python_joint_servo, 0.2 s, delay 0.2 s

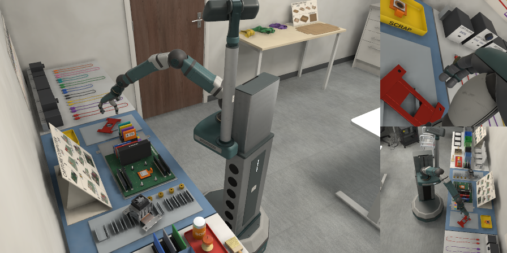R joints -29 47 76 21 -6, 666 356 120, 3 -6 -100, 82 57 -1, 71, tips 15 4 124, 24 89 125, 6 90 125. Torso joints 602. Base. Camera -748 1117 1064, 58 -59 -57, -72 -70 -1
arm.servo_j([-0.514, 0.820, 1.319, 0.367, -0.110])
arm.gripper.move(0.071)
arm.move_thumb(0.015, 0.004, 0.124)
arm.move_index(0.024, 0.089, 0.125)
arm.move_middle(0.006, 0.090, 0.125)
torso.move(0.602)
base.move(0.000, 0.000, 0.000)

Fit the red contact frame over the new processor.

arm.servo_j([-0.486, 0.967, 1.232, 0.296, -0.112])
arm.move_index(0.024, 0.090, 0.125)
